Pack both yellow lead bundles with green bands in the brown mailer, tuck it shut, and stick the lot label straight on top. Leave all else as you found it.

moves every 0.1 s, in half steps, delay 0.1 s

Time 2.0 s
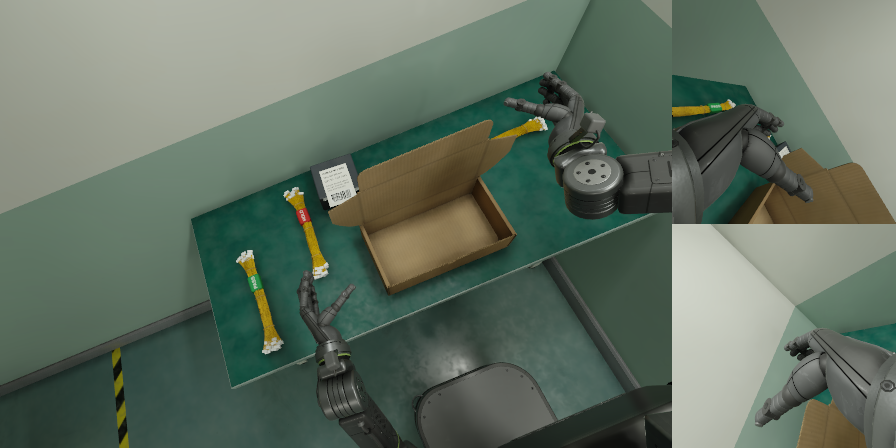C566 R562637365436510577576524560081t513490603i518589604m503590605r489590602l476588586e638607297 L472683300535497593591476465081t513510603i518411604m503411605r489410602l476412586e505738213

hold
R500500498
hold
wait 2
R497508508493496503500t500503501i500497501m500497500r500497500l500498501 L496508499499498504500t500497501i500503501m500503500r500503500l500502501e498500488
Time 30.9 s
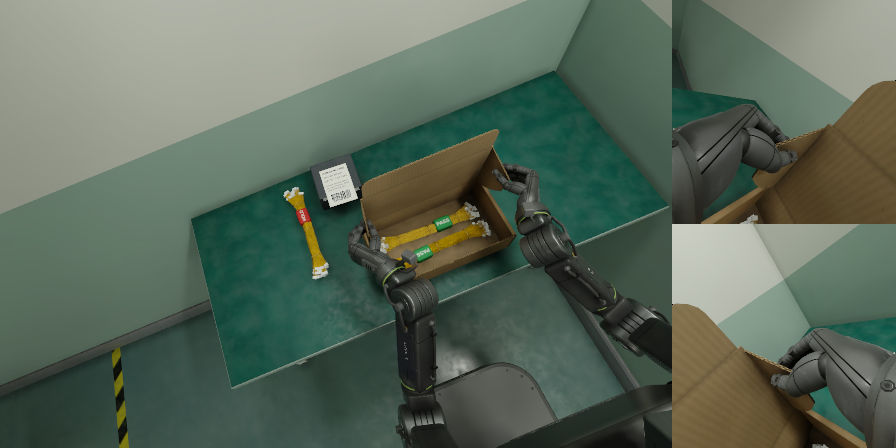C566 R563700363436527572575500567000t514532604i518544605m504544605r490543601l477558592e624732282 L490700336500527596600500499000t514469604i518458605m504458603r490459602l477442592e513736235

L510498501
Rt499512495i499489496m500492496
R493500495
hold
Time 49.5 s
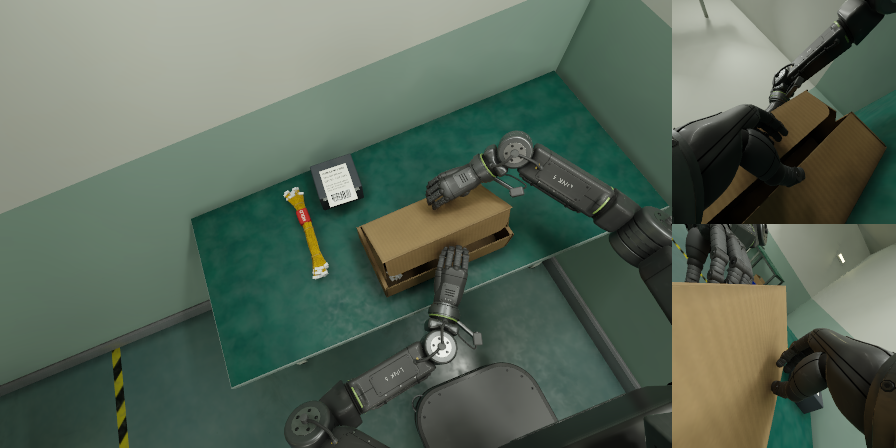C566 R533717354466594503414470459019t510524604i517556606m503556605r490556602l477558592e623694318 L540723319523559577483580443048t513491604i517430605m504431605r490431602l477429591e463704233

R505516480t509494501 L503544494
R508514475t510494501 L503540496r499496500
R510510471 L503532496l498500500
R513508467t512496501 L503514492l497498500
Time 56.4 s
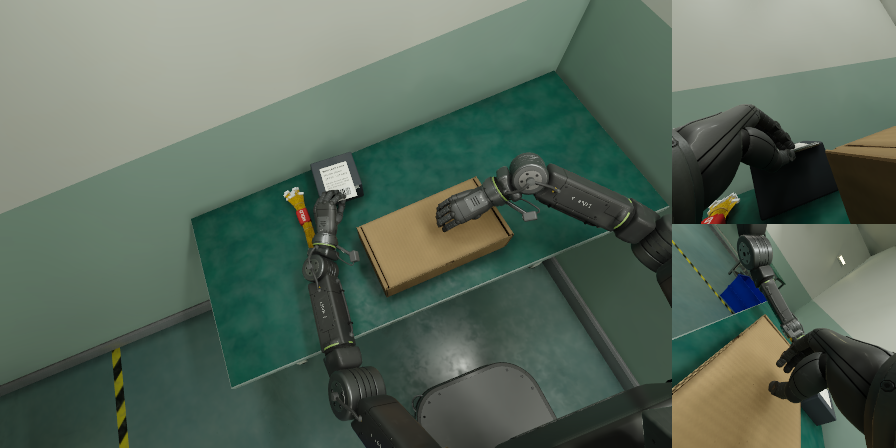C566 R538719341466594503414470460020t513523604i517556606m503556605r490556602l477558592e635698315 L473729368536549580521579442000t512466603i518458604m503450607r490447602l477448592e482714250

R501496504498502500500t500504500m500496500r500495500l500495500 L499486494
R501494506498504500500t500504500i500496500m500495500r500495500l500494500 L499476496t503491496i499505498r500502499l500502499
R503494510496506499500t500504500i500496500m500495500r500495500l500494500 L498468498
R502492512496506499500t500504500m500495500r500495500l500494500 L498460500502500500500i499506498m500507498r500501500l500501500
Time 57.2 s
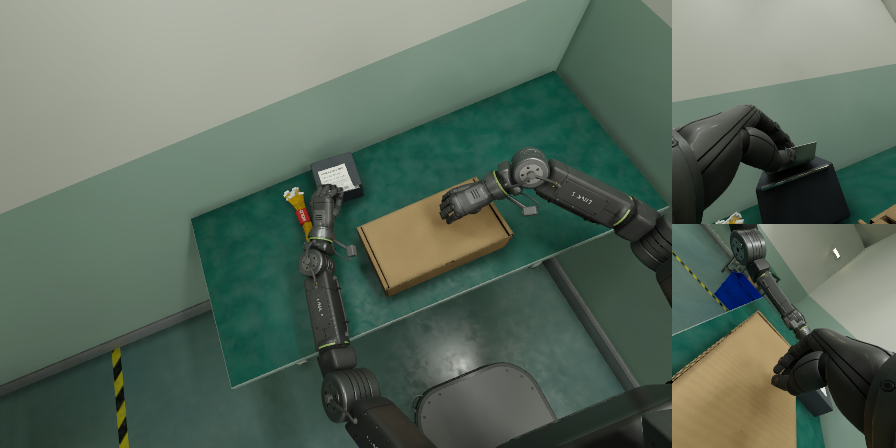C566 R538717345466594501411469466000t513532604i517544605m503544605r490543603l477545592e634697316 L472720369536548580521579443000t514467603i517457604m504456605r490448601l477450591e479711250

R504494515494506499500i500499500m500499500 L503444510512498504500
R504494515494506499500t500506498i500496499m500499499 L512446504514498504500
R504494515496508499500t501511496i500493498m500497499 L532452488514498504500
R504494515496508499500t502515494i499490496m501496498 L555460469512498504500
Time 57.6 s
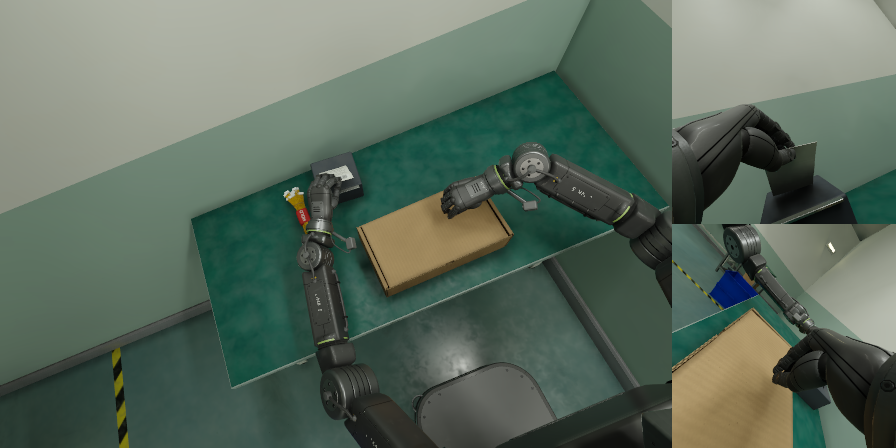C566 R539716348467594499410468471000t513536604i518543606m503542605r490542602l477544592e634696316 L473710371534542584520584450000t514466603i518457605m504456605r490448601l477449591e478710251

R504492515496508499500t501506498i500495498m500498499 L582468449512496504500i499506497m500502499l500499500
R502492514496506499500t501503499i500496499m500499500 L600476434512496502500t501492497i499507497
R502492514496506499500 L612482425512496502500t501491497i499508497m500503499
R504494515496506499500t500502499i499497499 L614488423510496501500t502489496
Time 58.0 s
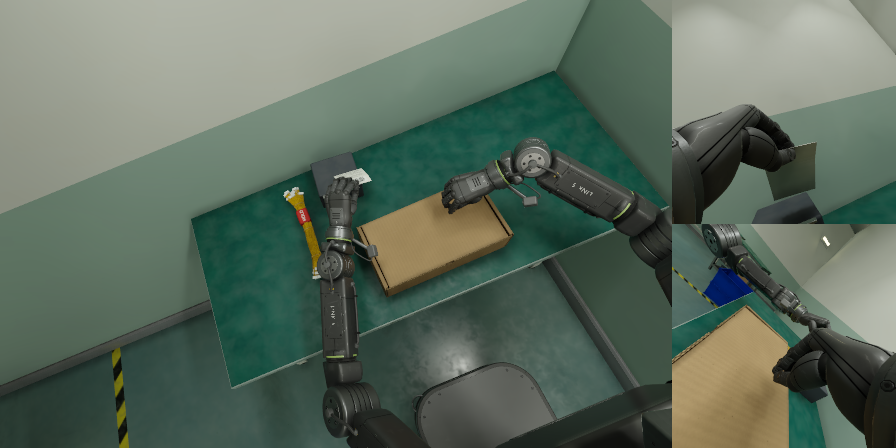C566 R539715351467594498409468475000t513536604i518543606m503541605r490542602l477544592e633695317 L488705362531538587520587455000t513466603i517457605m503456605r490448601l477449591e479719240

R504494515496508499500i499497499 L612494425510496503500i500509496
R504494515494508499500 L609498427508496503500
R504492515494508499500i500497499 L605502430508496503500m500503499
R502492514496506499500 L603504432508496501500
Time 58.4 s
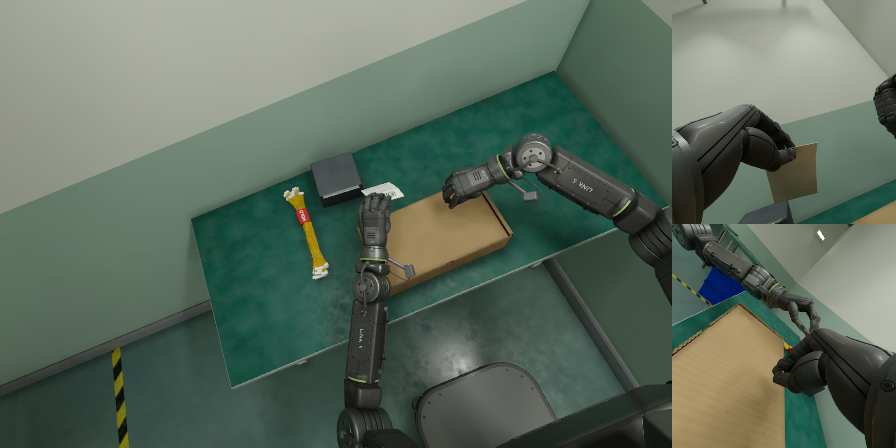C566 R540715353467594496408467480000t512535604i518543606m503541605r490542602l477544592e632694317 L506705350527534590519590460000t513466604i518458605m503456606r490448601l477448591e486728230

R502494514496506499500 L598508433510496501500t501489496
R502494512496506499500t501504499 L596508435510496501500
R503496508i499497499 L590506438508498503500
R503496505 L580504447508498503500
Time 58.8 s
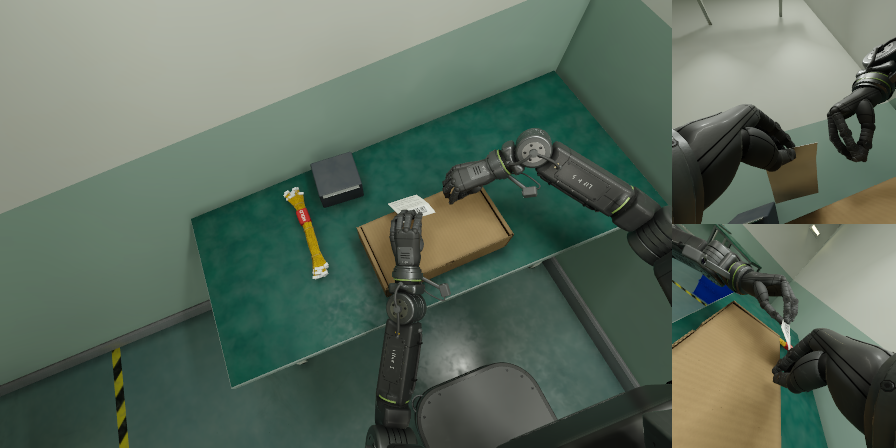C566 R540714356468594495407467484000t512535604i518543606m503541605r490542602l477544592e631693318 L522706339525530592519592465000t513466604i518458604m503456606r490448601l477448591e501736221

R502498500500502500500 L561504458
R500498500 L540504471504498501500t501491497i499508497l500499500
Ri500497499 L523502483t501493498i499507497m500502499
hold
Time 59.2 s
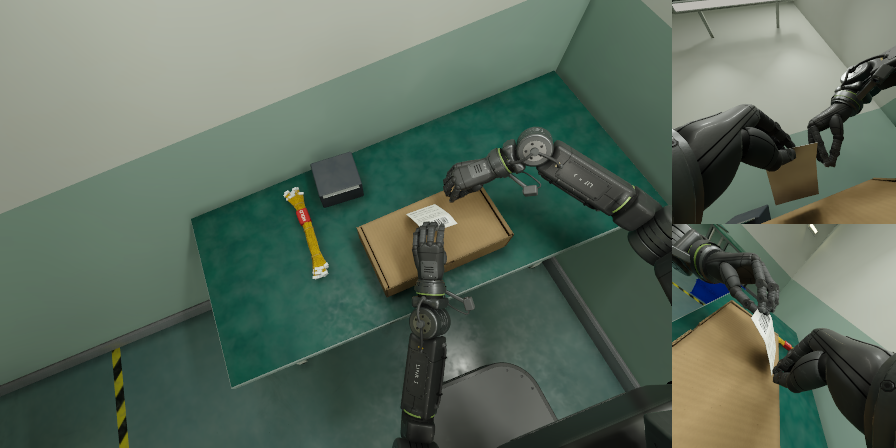C566 R540714356468594495407467485000t512535604i517543606m503541605r490542602l477544592e631693318 L530707334523528593519593467000t513466604i518458605m503456606r490448601l477448591e509739216

hold
L500498498t501492497l500499500
hold
hold
R497498495 L500500498
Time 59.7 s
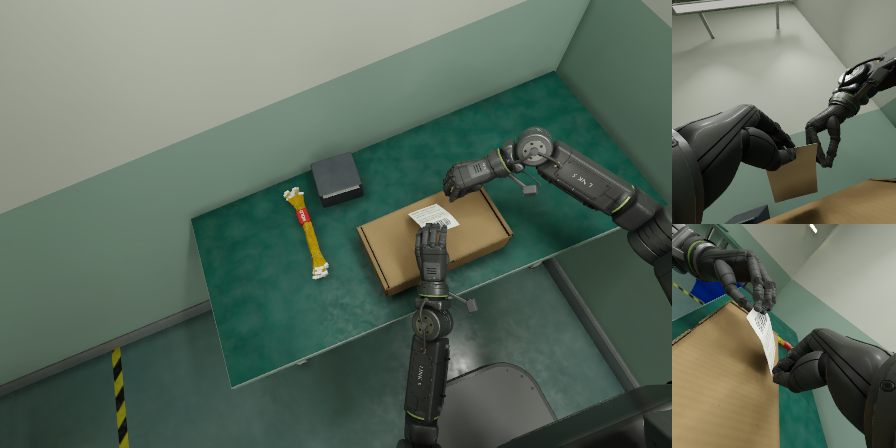C566 R540714356468594495407467485000t512535604i518543606m503541605r490542602l477544592e631693318 L531707334523528593519593467000t513467604i518458605m503456606r490448601l477447591e511739216

R491500493 L500504498500500498500
R481502489 L498508498503498494500
R473502488 L498514500503496490500
R468504485 L496516499506496489500
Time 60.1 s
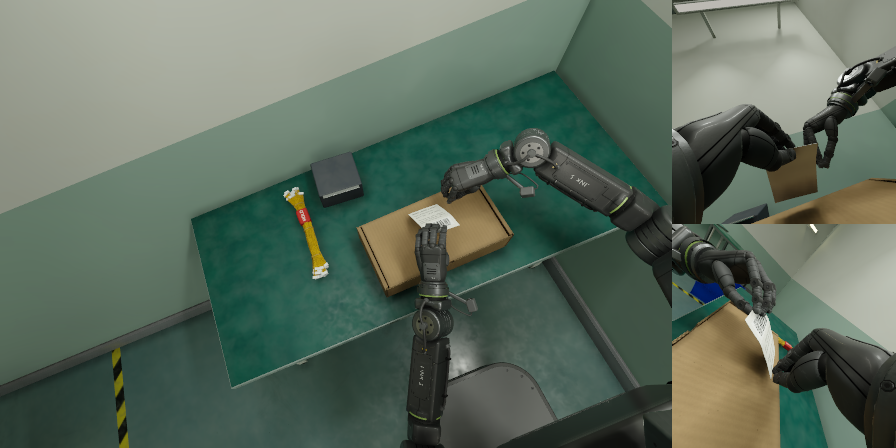C566 R538714355468594495407467485000t512535604i518543606m503541605r490542602l477544592e630694318 L531708334523527594521592468000t513467604i518458605m503456606r490448601l477447591e515740215

R466504485 L498520498504496488500
R464508483 L499522496501496490500
R464512485 L501528492497496492500
R464516483 L501530490493498493500
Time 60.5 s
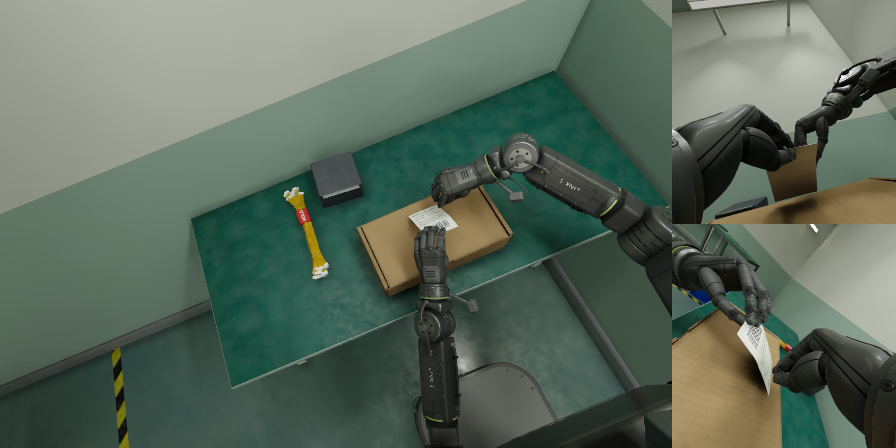C566 R532715353468594495407467485000t512535604i518543606m503541605r490542602l477544592e626694318 L530712334523524594528591470000t513467604i518458605m503456606r490448601l477447591e526740213

R466520483 L504532486489500494500
R466522483 L504534486487500494500
R470522486 L504532486489500494500
R475518488 L504526488490500497500
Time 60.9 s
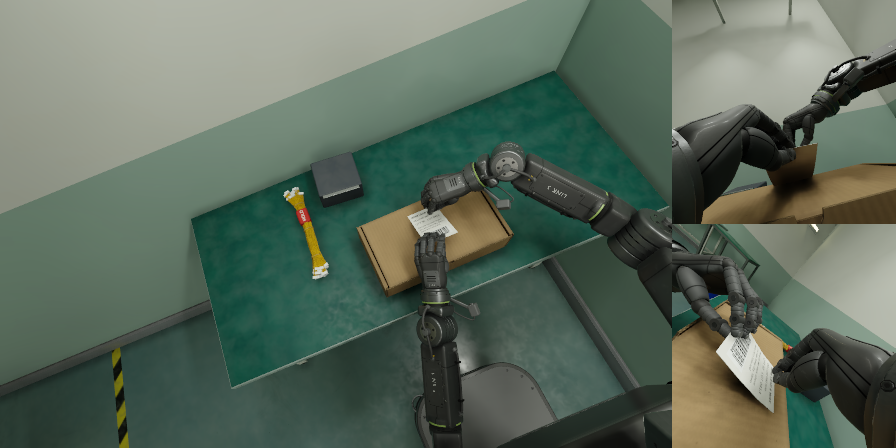C566 R526719351468594495407467485000t512535604i518543606m503541605r490542602l477544592e622696317 L531717332524530593531588464000t513467604i518458605m503456606r490448601l477447591e526741210

R483512492t500503499 L503518490492500497500
R491506495 L501510494
Li499507497m501501500
hold
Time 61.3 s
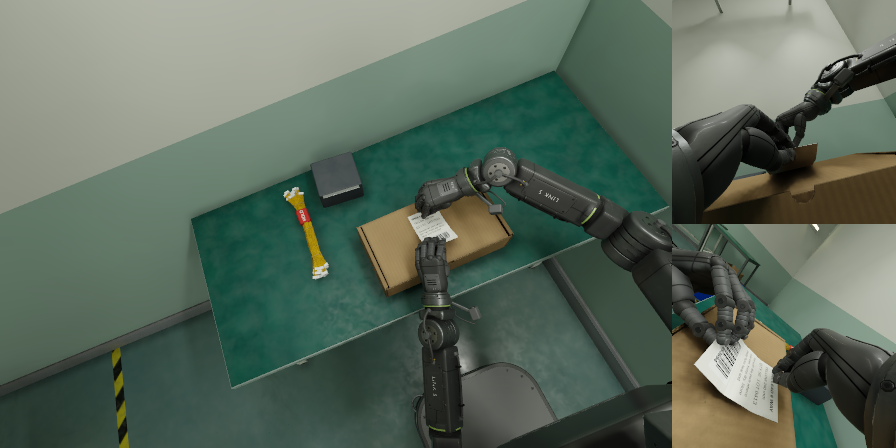C566 R524721350468594495407467485000t512535604i518543606m503541605r490542602l477544592e620696317 L531720331524532592532586461000t513467604i518458605m503456606r490448601l477447591e525741209

hold
hold
R500502498
R500508498
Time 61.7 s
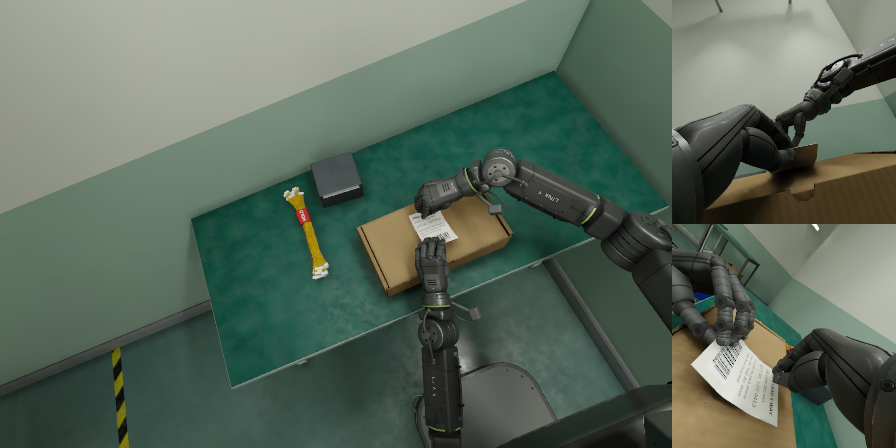C566 R524721350468594495407467485000t512535604i518543606m503541605r490542602l477544592e620696317 L531720331524532592532586461000t513466604i517458605m504456606r490448601l477447591e525741209

R500518498
R501526496
R501526496
R500522498
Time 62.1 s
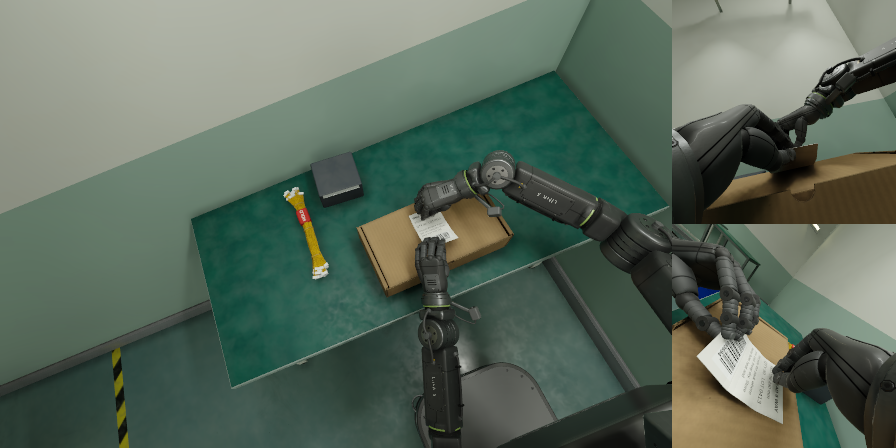C566 R524725350468594495407467485000t512535604i518543606m503541605r490542602l477544592e620698316 L531720331524532592532586461000t513466604i517458605m504456606r490448601l477447591e525741209

hold
Rt501505498i500496498
Rt501510496i499493497m501498498
Rt501512495i499491497m501497498
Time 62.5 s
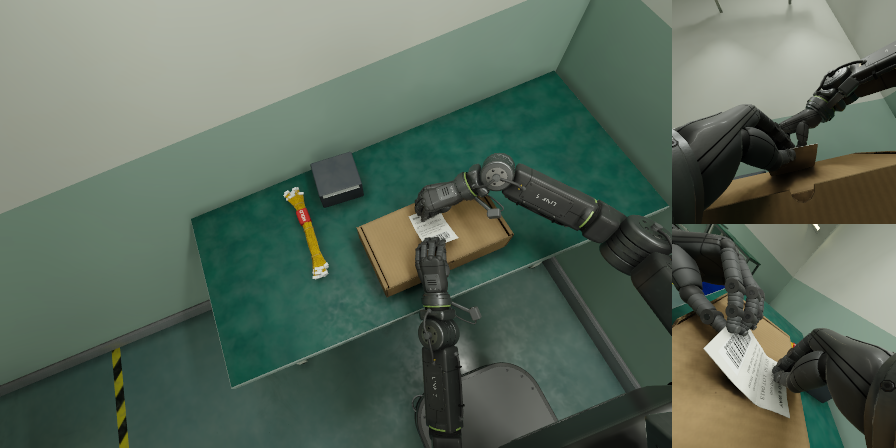C566 R524726350468594495407467485000t512537603i518543606m503541605r490542602l477544592e620698316 L531720331524532592532586461000t513466604i517458605m504455606r490448601l477447591e525740209

hold
Rt501510495
Lt501496499i500504499m500501500
R498504498 Lt500499500i500501500m500501500
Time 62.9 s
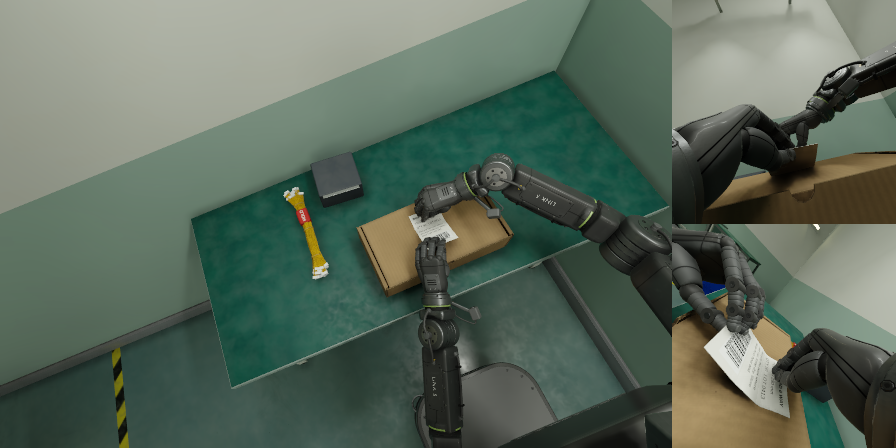C566 R524726350468594495407467485000t512538602i519543606m504541605r490542602l477544592e620698316 L531720331524532592532586461000t513467604i517458605m504455606r490448601l477447591e525741209

Lt500501500i500499500m500499500r500499500l500499500
Rt502511496 Lt500502500i500498500m500498500r500498500l500498500
Ri498491496 Lt500502500i500497500m500497500r500497500l500497500
L498500498t500503500i500497500m500496500r500496500l500496500
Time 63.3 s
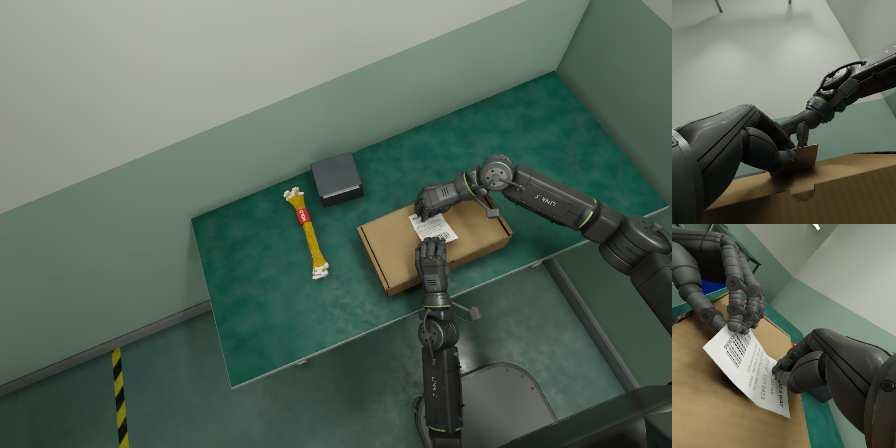C566 R524726350467594495407467485000t512539603i519543606m504541605r490542602l477544592e620698316 L531720331524532592532586461001t513468604i518456605m504454607r490446601l477445591e525741209

R501496496 Lt500510500i500490500m500490499r500491500l500491500
R501480494 Lt500513500i500489500m500490499r500492501
R505468482 L498498498t500514500r500495501l500496500
R514464462 Lt500510500r500500501l499501500
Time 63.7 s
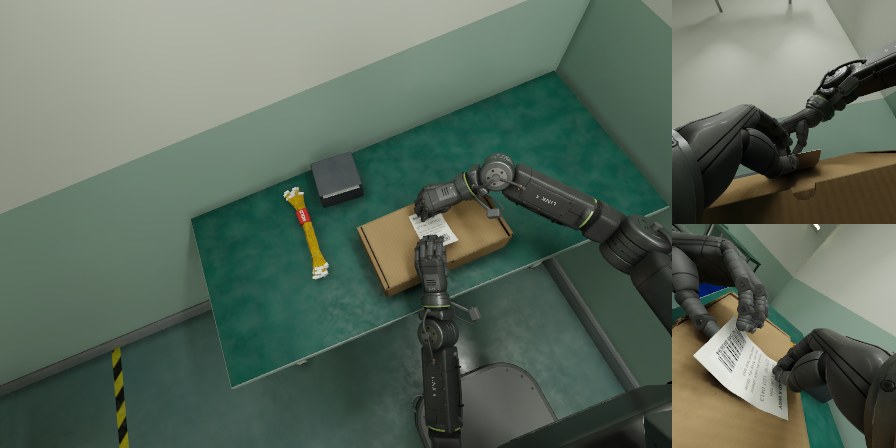C566 R524724349468594495407467485000t512538603i518543606m504541605r490542602l477544592e621698316 L531720331524532591532586461023t512480604i518446605m504444606r490438602l477437591e525741209

R520478448 Lt501507500i500498501r500502500l499503500
R521500451 Lt501503500r500504500l500504500
R515518464 Lt502501500i500499500r500504500
R507534477 Lt501499500
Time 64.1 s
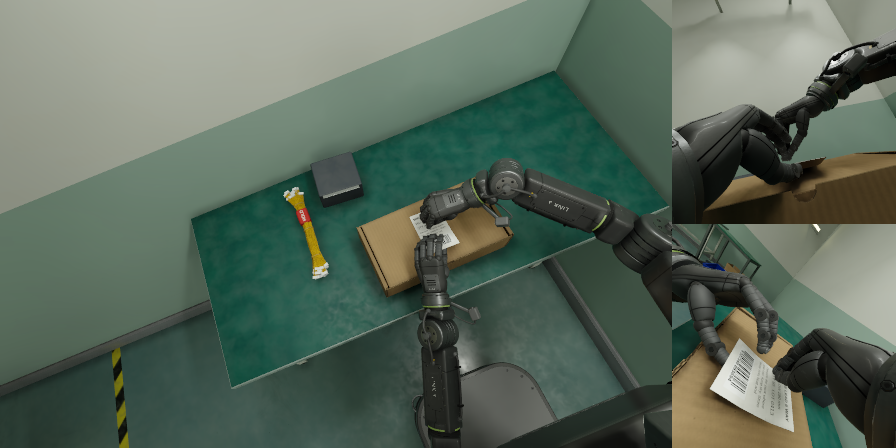C566 R527722342468594495407467485000t512538603i518543606m504541605r490542602l477544592e627699316 L531720330524532592532586461030t513486604i518444606m504443606r490441602l477440591e525741208

R502534488 L499500496t500497500
R501524494t501503499i499495498m500499499 L501500492t500496500
Rt501500500i500497499m499499500 L504498484t500496500
Rt501502499i500495498 L510496473t500496500
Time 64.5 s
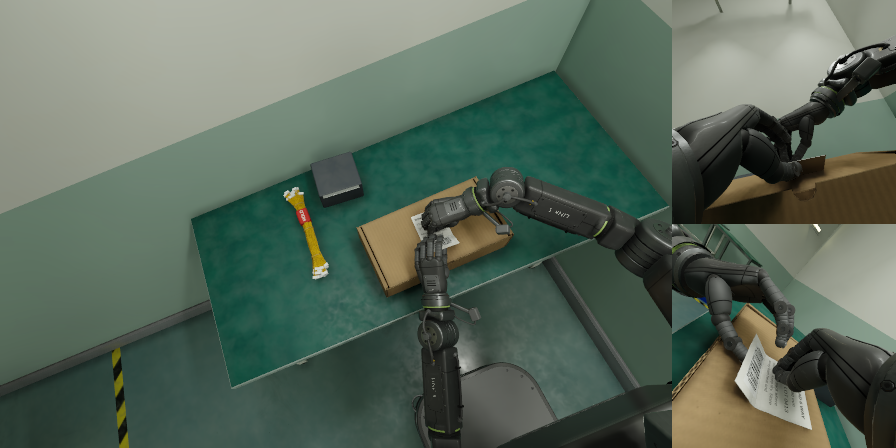C566 R528726341467594495407467485000t512539603i518544606m504542605r490542602l477544592e628701315 L531720330524532592532586461029t512484604i518443605m504443606r490443602l477441591e525740208

R500506498t502508498i499491497m500497499 L511494463t501495500
Rt502511496i498489496m501496498 L510490455t503494500
L499486449t504494499
L480478445t506494499
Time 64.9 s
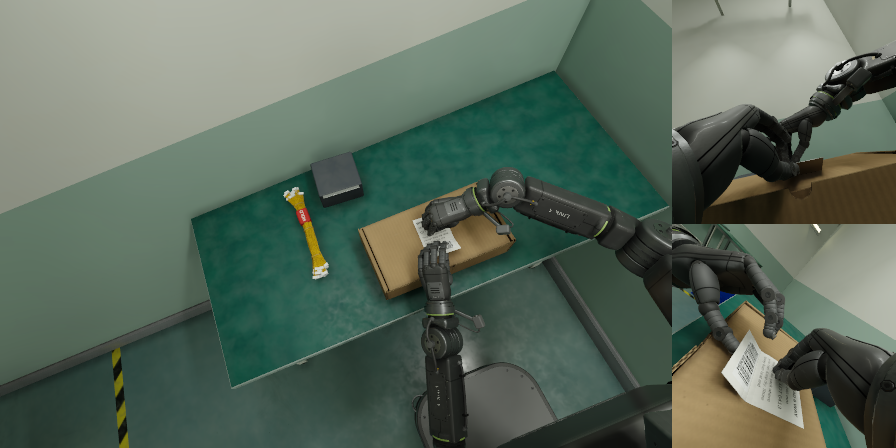C566 R528726341467594495407467485000t512540603i517545606m504541604r490542602l477544592e628701315 L533720324524532592532586461028t509483605i518443605m504443606r490443602l477441591e526740202

R500498498 L456472441t506493499
R501482496 L432464440498502500500t503495499e388482450
R505470482 L414462451498508500500t499499500e352470461
R514468460i500489496 L404456464496514499500e324452475
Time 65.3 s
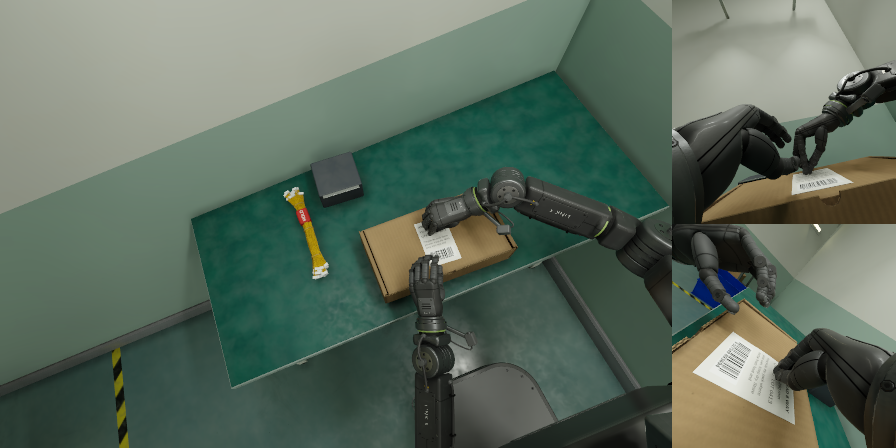C566 R528724340468594495407467485000t512539603i516544606m504541604r490542602l477544592e629700315 L523715315525533591532586460022t514477604i518443605m504443606r490443602l477441591e511738194

R520482446 L398454475494520499500e316432486
R519502450 L397450483490524499500e323412493
R513518467t502510496i500490496m500497499 L397450487490526497500e343402494
R507530483 L398452492490524497500
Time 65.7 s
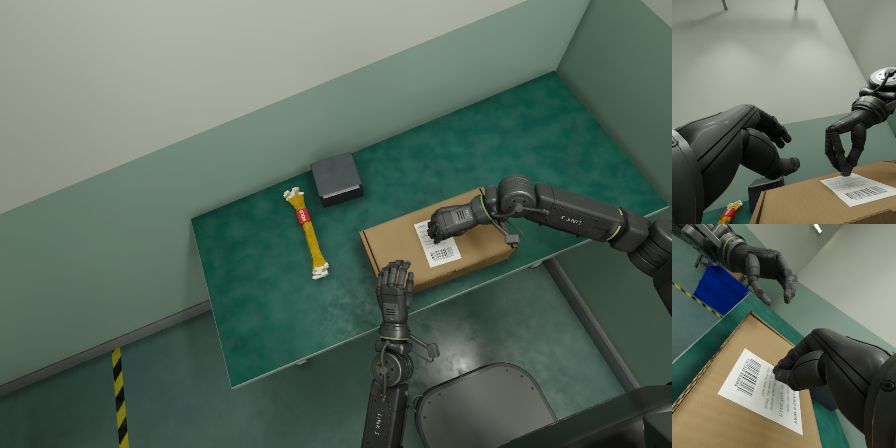C566 R530723332468594495407467485000t512539603i518543606m504541605r490542602l477544592e634701314 L506707311537537585527584452022t513478604i518443605m504443606r490443602l477441591e481725192

R505530491t502508497i499492497 L412458494490522497500
R505520497t501501500i499498499m500500499 L432466494494516499500
R502498498t501499500i500499500m500501500 L458478494496510499500
R502482500t502503499i500496499m500499500 L480488497
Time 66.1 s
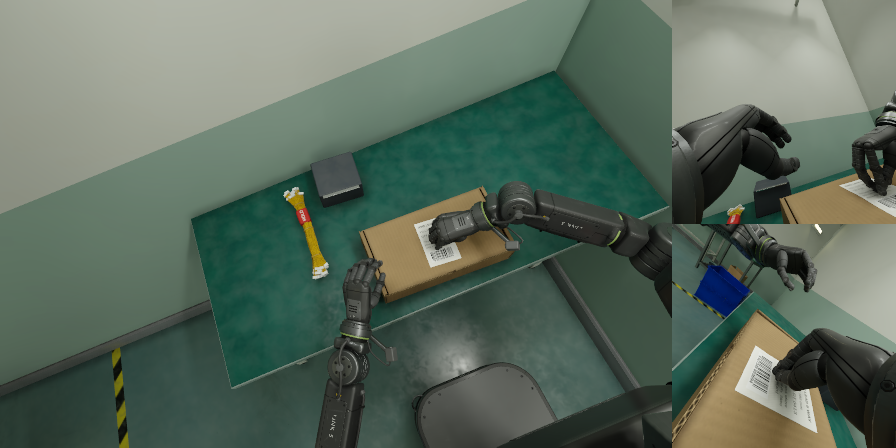C566 R531726332467594495407467485000t511539603i518543606m503542605r490542602l477544592e635702313 L494701310546540579522581446022t513478604i518443605m504443606r490443602l477441591e467712191

R493470521t503509497i499492497m500496499 L494496499
R480464554t502512495i498491496m500496498
R468476582t502508497i498493497m500498498
R462494596
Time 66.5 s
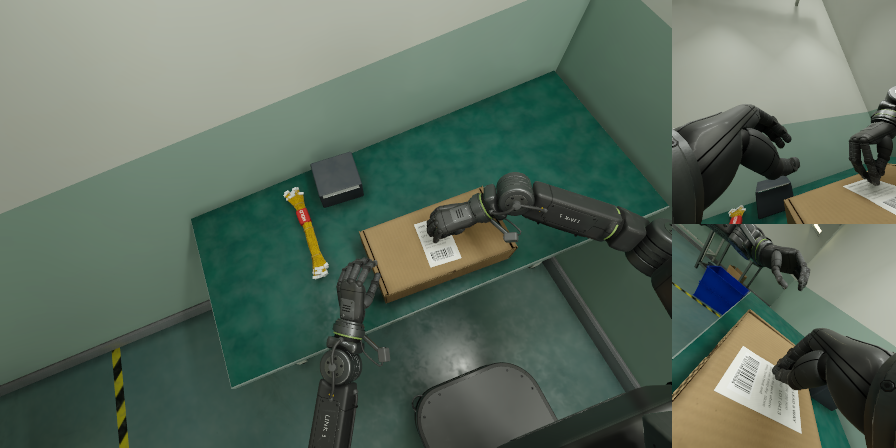C566 R528722339468594495407467485000t511540603i518543606m503541605r490542602l477544592e630699315 L493701310547540579522581446022t513478604i518443605m504443606r490443602l477441591e466711191

R468516584t503510496i499491496m501497498
R480532556t503511495i499490496
R492534527502500500500t502503499i500494498m501499500
R499524508t501499500i500496499m500499500
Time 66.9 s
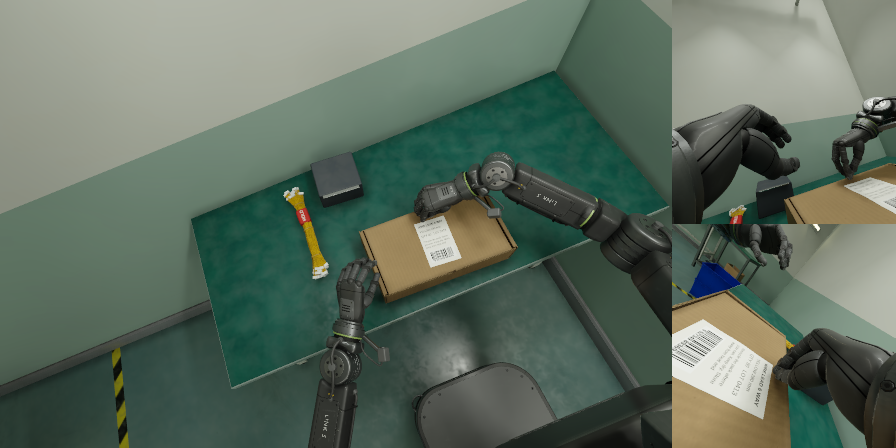C566 R524726350468594494407467484000t512540603i518544606m503542605r490542602l477544592e620698316 L493701310547540579522581446022t513478604i518443605m504443606r490443602l477441591e467711191

R502500500m500499500
R502482500t501504498i499493498m500498500
R502472500t502510495i499490496m500497498
R502474500t502512495i499490496
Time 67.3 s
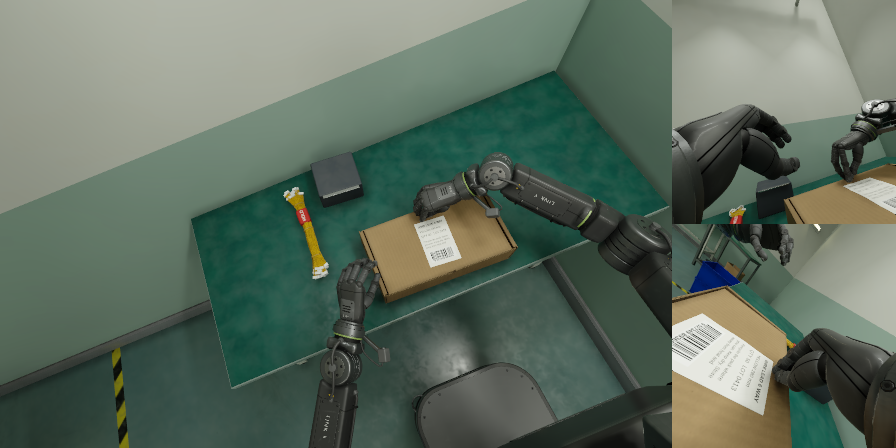C566 R523724350468595495407467484000t512539603i518543606m503541605r490542602l477544592e619697317 L493701311547540579522581446022t513478604i518443605m504443606r490443602l477441591e467711191

Rm501497498
hold
hold
hold
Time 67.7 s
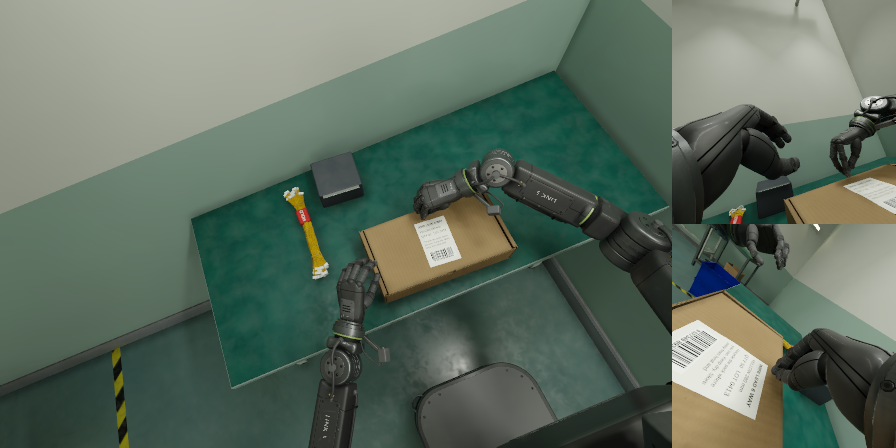C566 R524722350468595495407467484000t512541602i519542605m504542605r490542602l477544592e620696317 L493701310547540579522581446022t513478604i518443605m504443606r490443602l477441591e467711191

Rt502510496m500496498
Rt501502500i498496499m500498500
Rt501499500i498498499m500499500
R504498499t500499500i499498499m500499500 L504498499
Rt500499499
Rt500500499
hold
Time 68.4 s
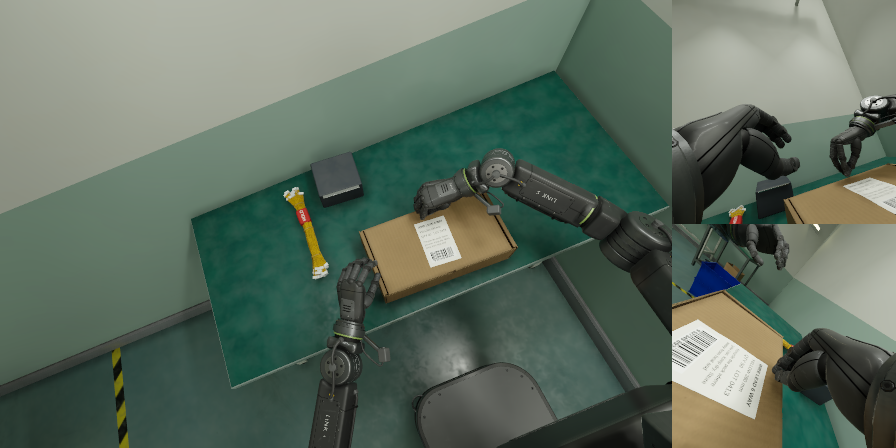C566 R524722350468595495407467484000t512538603i519543606m503541605r490542602l477544592e620696317 L493701310547540579522581446022t513478604i518443605m504443606r490443602l477441591e467711191

hold
hold
R514496484500506500500m499500500
R525494467500512500500
R526502457
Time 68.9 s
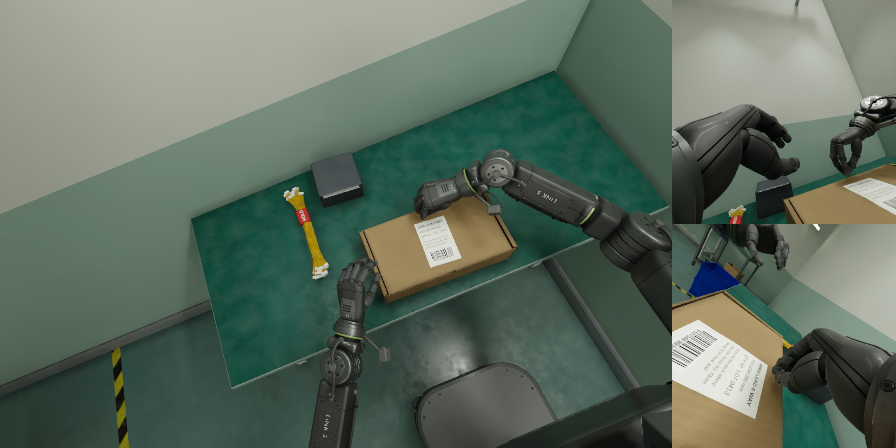C566 R525722349468595495406468486000t512538602i519543606m503541605r490542602l477544592e623697317 L493701310547540579522581446022t513478604i518443605m504443606r490443602l477441591e467711191

R520514460i500498500
R510524473
R506530487
R503522494m501500500
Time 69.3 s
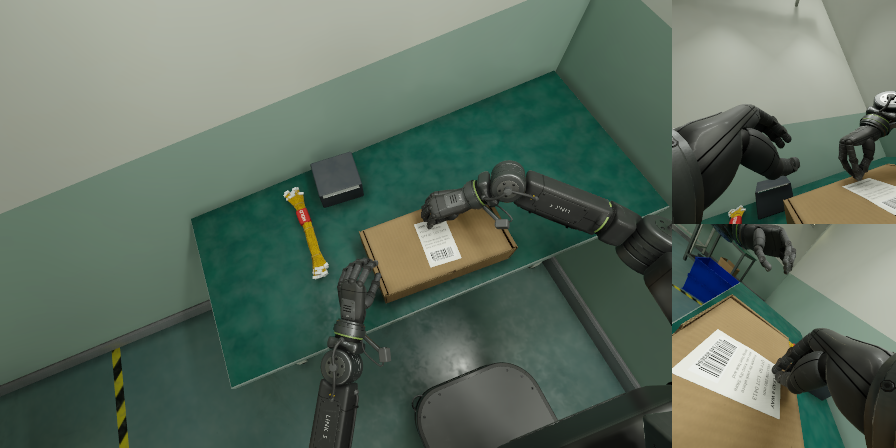C566 R528725344468595497406467489000t512538602i519543606m502541605r490542602l477544592e628700315 L493701310547540579522581446022t513478604i518443605m504443606r490443602l477441591e467711191

R502510498
R503490496
R503474490
R508466471
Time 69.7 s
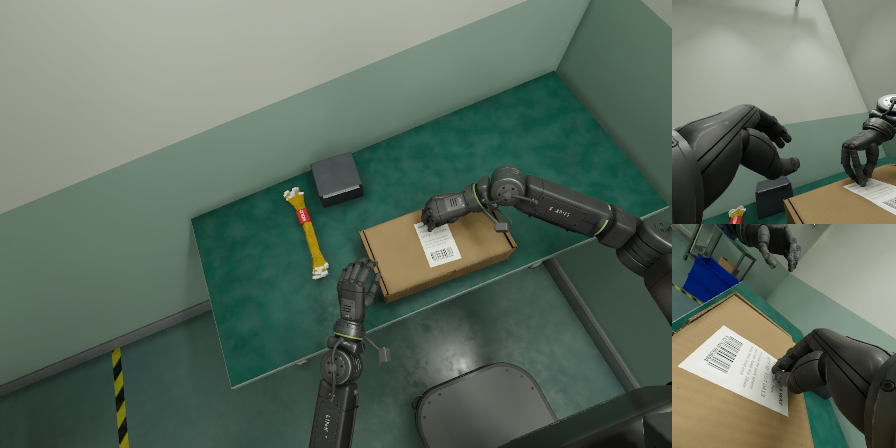C566 R528725343468595496406467489000t512538602i519543606m503541605r490542602l477544592e628699315 L493701310547540579522581446022t513478604i518443605m504443606r490443602l477441591e467711191

R515472454
R516490448
R514510456
R508526471
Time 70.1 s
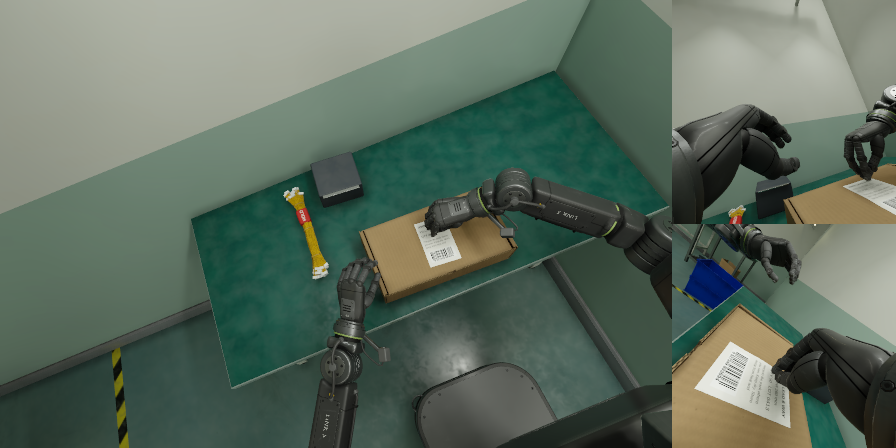C566 R529722337468595497406468489000t512538602i519543606m503541606r490542602l477544592e633699315 L493701310547540579522581446022t513478604i518443605m504443606r490443602l477441591e467711191

R504534484
R503526492
R503512496
R503490496
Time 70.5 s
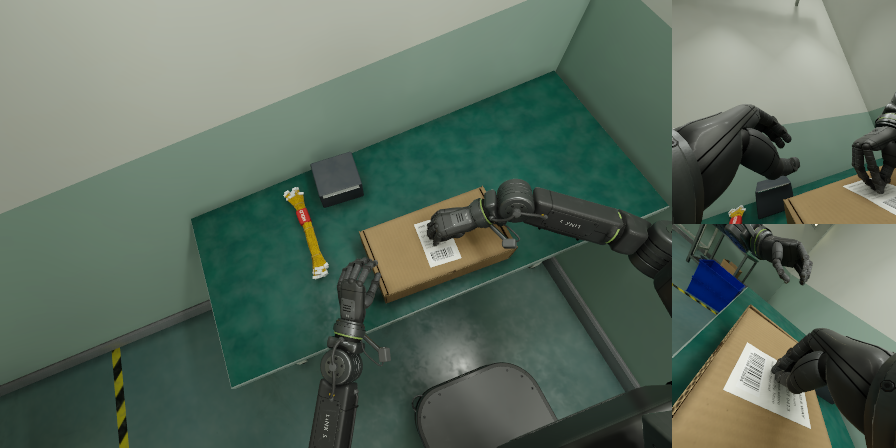C566 R530726334467594497406467489000t512538602i519543606m503541605r490542602l477544592e634701313 L493701310547540579522581446022t513478604i518443605m504443606r490443602l477441591e467711191

R503474490
R510468471
R515472450
R516492446
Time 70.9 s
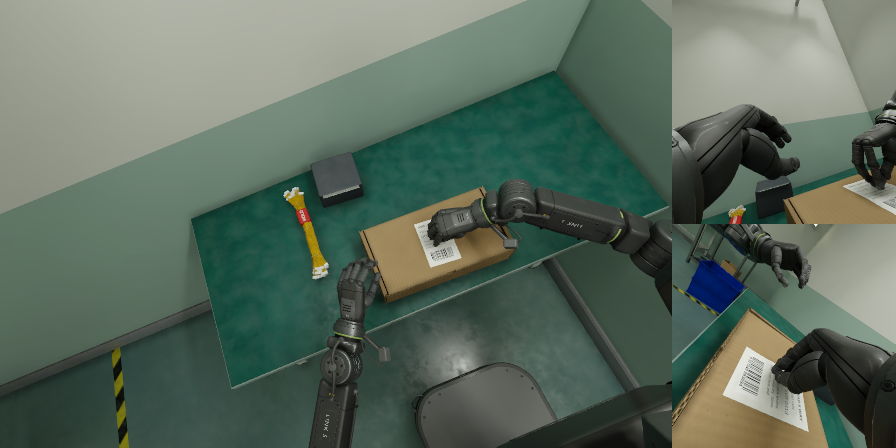C566 R531723332468595497406468489000t512538602i519543606m503541606r490542602l477544592e636700314 L493701311547540579522581446022t513478604i518443605m504443606r490443602l477441591e467711191

R512512455m500499499
R508526473
R504532486
R503524494
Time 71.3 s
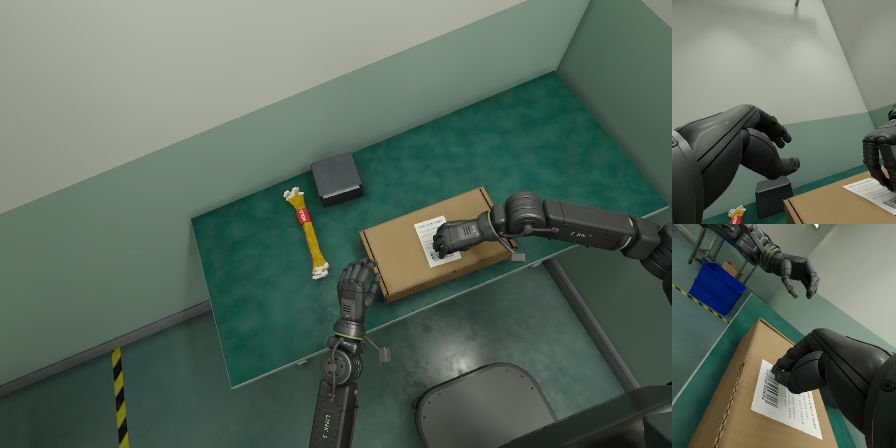C566 R532725325468595497406467489000t512538602i519543606m503541605r490542602l477544592e639702312 L493701310547540579522581446022t513478604i518443605m504443606r490443602l477441591e467711191

hold
hold
R502502498t501506498i499495498m500498499
R502486498t501511496i498492497m500497499
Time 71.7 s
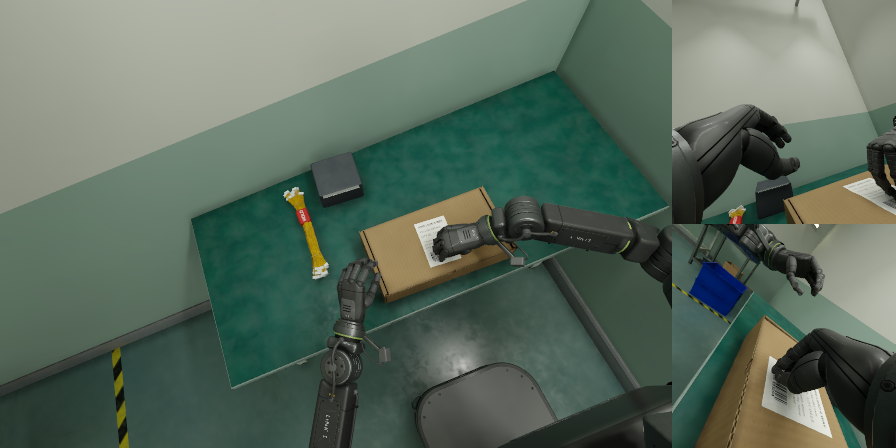C566 R532726325467594497406467489000t512538602i519543606m503541605r490542602l477544592e639703312 L493701310547540579522581446022t513478604i518443605m504443606r490443602l477441591e467711191

R502472498t502511496i498492497
R502470500t502510496i498492497
R502480498m501496498
Rt502508498i498493497m501497498
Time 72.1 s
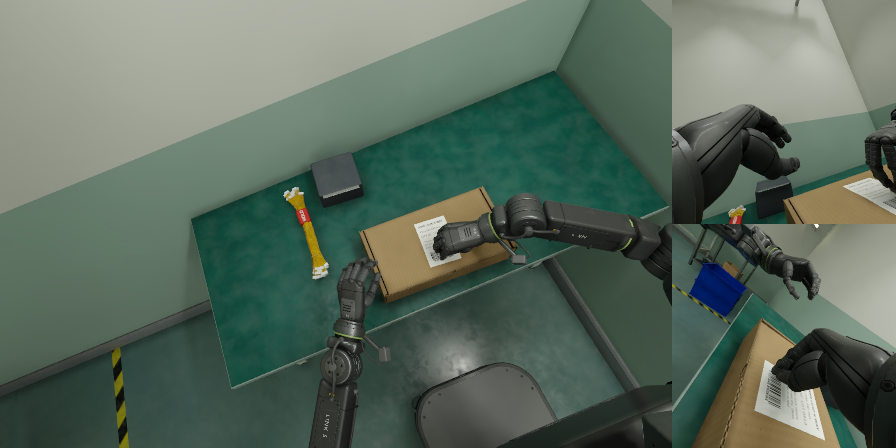C566 R533723325468595496406468489000t511541602i519542605m503541605r490542602l477544592e639701312 L493701310547540579522581446022t513478604i518443605m504443606r490443602l477441591e467711191

hold
Rt502506498
Rt502505498i499494498m501497499
Rt501498500i499498499m500499500
hold
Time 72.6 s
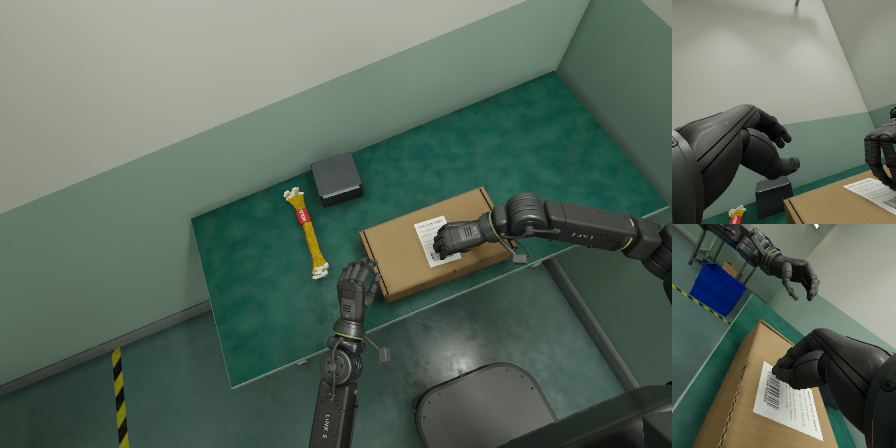C566 R533723325468595496406467489000t512541603i519543606m503542605r490542602l477544592e639701313 L493701310547540579522581446022t513478604i518443605m504443606r490443602l477441591e467711191

Rt500497501i499499500
Rt501499500i500499500
Rt501500499
hold
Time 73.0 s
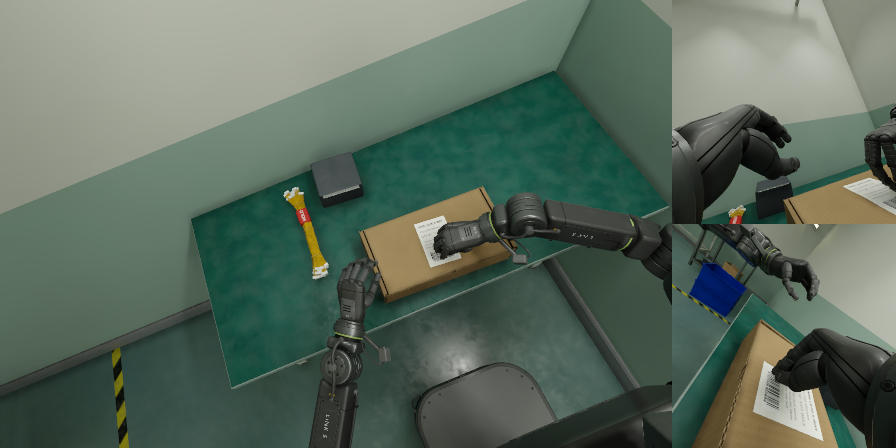C566 R533723325468595496406467489000t511538603i519543606m503542606r490542602l477544592e639701313 L493701310547540579522581446022t513478604i518443605m504443606r490443602l477441591e467711191

Rt500500499
R502496498t500498500i501501500m500502500r499502500l499502500 Lt500505500i500495500m499495499r500495500l500495500
R506488501t499482504i501516503m498518504r499513503l496513502 Lt500511500i500489500m499490499r500490500l500492500
R514478502t499460503i501537501m498535503r499533503l496532499 Lt500516500i500485500m500485500r500488500l500485500
R529464506500502502500t501454500i501541500m500539501r499541500l500535496 Lt500518500i500483500m500483500r500486500l500486499
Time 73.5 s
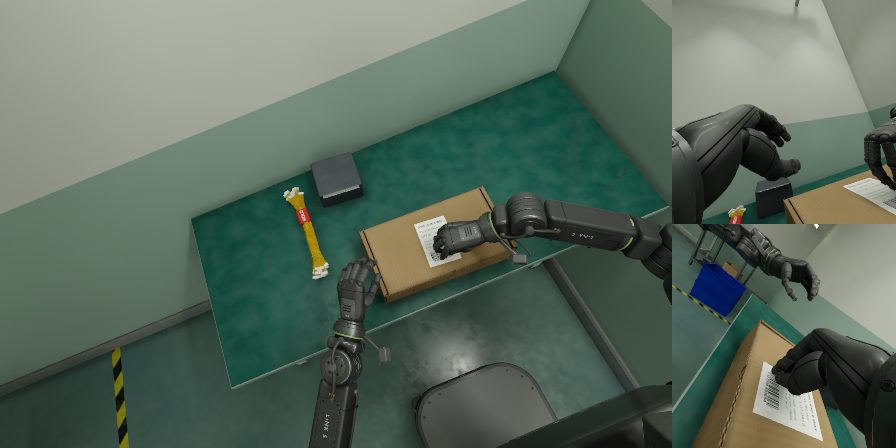C566 R533722325468595496406467489008t511529605i520549607m502551608r489550604l475551593e640701313 L493701310547540579522581446036t513484604i518436605m503436605r490436602l477435592e467711191

R549456507500506502500i500533496m502532497r501531498l502527494 Lt500519500i500482500m500482500r500484500l500486497
R571450510499510504500i498519495m502518496 Lt500518499i500485500m500482500r500480500l500488495
R589452511501514506500r501508498l502508496
R606458511501518508500 Li500494499
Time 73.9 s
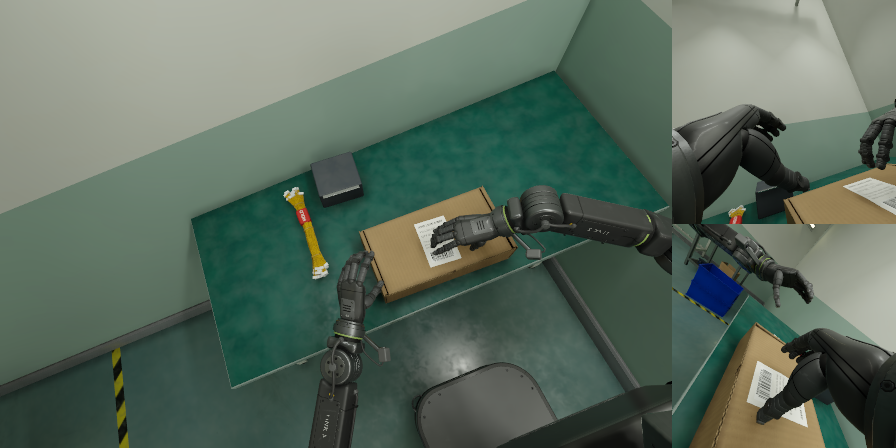C566 R541715326466594498406466493081t512490603i519586605m503588606r489586604l475584588e650697311 L493701310547540579522581446080t513507604i518415605m503414605r490415603l477417588e467711191

R613462512501520508500 Ll500498499
R617466513499522508500t501501500
R613468512499522508500i500503499
R606472509499520508500
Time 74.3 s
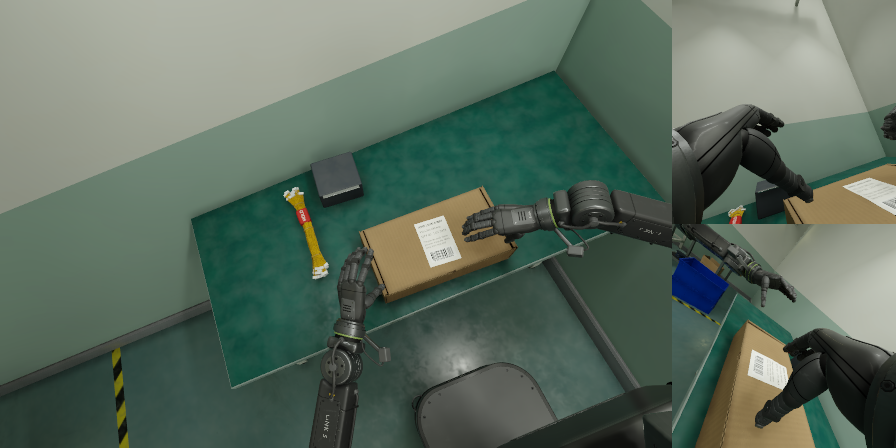C566 R560708329461592502408461504081t512489603i518586605m503590605r489590603l477588586e668691303 L493701310547540579522581446081t513510603i518412605m503410605r490410603l477414586e467711191

R590476509499516506500
R566482505499512504500
R542488504500508502500
R522492501
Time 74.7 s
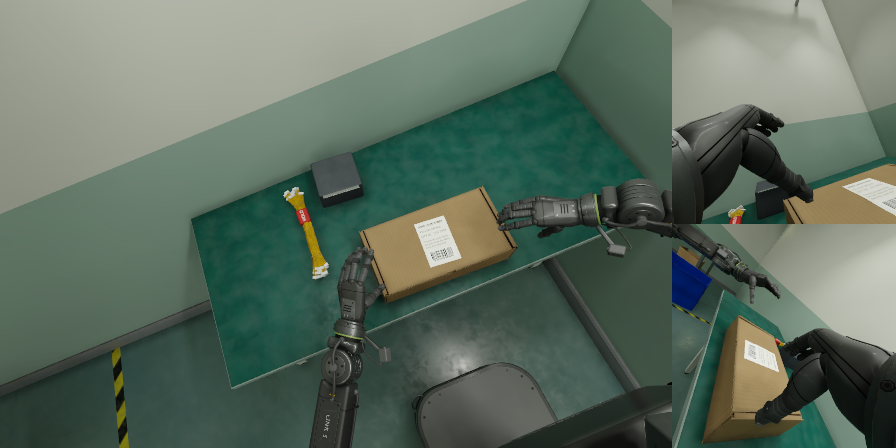C566 R574704330458591506410458512081t513490603i518588605m503590605r489590603l477588586e680683295 L493701310547540579522581446081t513510603i518412605m503410605r490410603l477414586e467711191

hold
hold
hold
hold
